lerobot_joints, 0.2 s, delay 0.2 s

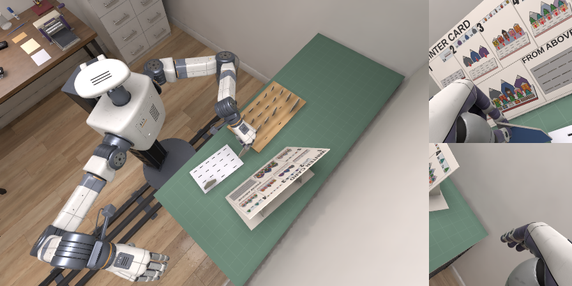R joints 11 96 35 102 98 -98 16, 402 -478 1164, 0 0 -100, 100 0 0, 96, tips 15 -12 123, 21 106 124, 4 106 125, -13 107 122, -28 104 102. L joints 83 32 -71 108 55 -78 52, 576 32 961, 10 -5 -99, -92 38 -12, 0, tips 15 -40 124, 17 -54 126, 7 -45 64, -10 -42 56, -22 -41 52. Torso joints 586. Base. Camera 629 -346 1877, -19 35 -92, 94 32 -8
{"right_j1.pos": 11.4, "right_j2.pos": 96.3, "right_j3.pos": 34.7, "right_j4.pos": 102.4, "right_j5.pos": 97.5, "right_j6.pos": -97.6, "right_j7.pos": 16.0, "right_grip.pos": 100, "right_thumb_x.pos": 14.9, "right_thumb_y.pos": -11.9, "right_thumb_z.pos": 123.1, "right_index_x.pos": 21.1, "right_index_y.pos": 105.6, "right_index_z.pos": 124.2, "right_middle_x.pos": 3.9, "right_middle_y.pos": 106.2, "right_middle_z.pos": 125.3, "right_ring_x.pos": -12.6, "right_ring_y.pos": 106.7, "right_ring_z.pos": 121.6, "right_little_x.pos": -28.1, "right_little_y.pos": 104.4, "right_little_z.pos": 102.2, "left_j1.pos": 82.8, "left_j2.pos": 31.9, "left_j3.pos": -71.5, "left_j4.pos": 108.2, "left_j5.pos": 54.9, "left_j6.pos": -77.8, "left_j7.pos": 51.6, "left_grip.pos": 0, "left_thumb_x.pos": 15.5, "left_thumb_y.pos": -40.4, "left_thumb_z.pos": 124.2, "left_index_x.pos": 17.2, "left_index_y.pos": -53.7, "left_index_z.pos": 126.0, "left_middle_x.pos": 6.5, "left_middle_y.pos": -45.0, "left_middle_z.pos": 63.5, "left_ring_x.pos": -10.3, "left_ring_y.pos": -42.4, "left_ring_z.pos": 56.5, "left_little_x.pos": -21.7, "left_little_y.pos": -41.3, "left_little_z.pos": 51.6, "t1.pos": 586.1, "forward.pos": 0.0, "left.pos": 0.0, "turn_left.pos": 0.0}

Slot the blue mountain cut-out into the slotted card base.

{"right_j1.pos": 11.5, "right_j2.pos": 96.1, "right_j3.pos": 34.7, "right_j4.pos": 102.5, "right_j5.pos": 97.4, "right_j6.pos": -97.6, "right_j7.pos": 16.0, "right_grip.pos": 100, "right_thumb_x.pos": 14.9, "right_thumb_y.pos": -11.9, "right_thumb_z.pos": 123.1, "right_index_x.pos": 21.1, "right_index_y.pos": 105.6, "right_index_z.pos": 124.3, "right_middle_x.pos": 3.9, "right_middle_y.pos": 106.2, "right_middle_z.pos": 125.3, "right_ring_x.pos": -12.6, "right_ring_y.pos": 106.7, "right_ring_z.pos": 121.6, "right_little_x.pos": -28.1, "right_little_y.pos": 104.3, "right_little_z.pos": 102.2, "left_j1.pos": 84.2, "left_j2.pos": 19.5, "left_j3.pos": -74.2, "left_j4.pos": 110.3, "left_j5.pos": 49.8, "left_j6.pos": -84.7, "left_j7.pos": 63.0, "left_grip.pos": 0, "left_thumb_x.pos": 17.0, "left_thumb_y.pos": -48.3, "left_thumb_z.pos": 121.4, "left_index_x.pos": 18.1, "left_index_y.pos": -45.6, "left_index_z.pos": 123.2, "left_middle_x.pos": 6.5, "left_middle_y.pos": -45.0, "left_middle_z.pos": 63.4, "left_ring_x.pos": -10.6, "left_ring_y.pos": -41.9, "left_ring_z.pos": 56.8, "left_little_x.pos": -21.0, "left_little_y.pos": -40.4, "left_little_z.pos": 52.4, "t1.pos": 586.6, "forward.pos": -0.1, "left.pos": -0.1, "turn_left.pos": 0.0}
